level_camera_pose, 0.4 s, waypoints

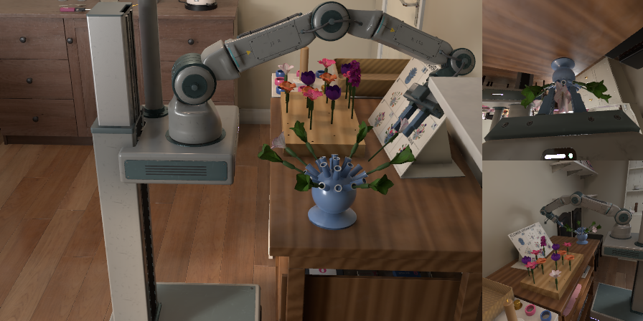R 420 680 1529, -64 70 -33, 47 1 -88, 28. Base. Camera 889, 0 45 89, 100 0 0
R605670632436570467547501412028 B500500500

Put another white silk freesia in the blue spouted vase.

R600672629436570467547501412019
